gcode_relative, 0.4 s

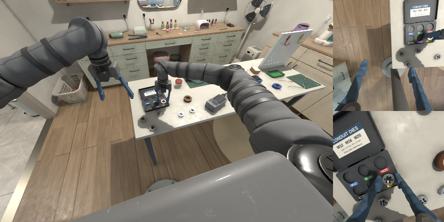R 629 -159 32, 0 0 -100, -21 -98 0, 37. L 537 95 228, 0 0 -100, -21 -98 0, 124. Camera 93 -22 601, 60 -18 -78, -28 -96 0

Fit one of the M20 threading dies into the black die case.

T1 G91 G1 X0.0 Y0.1 Z1.0 A0.0 B0.0 C0.0 S51.8
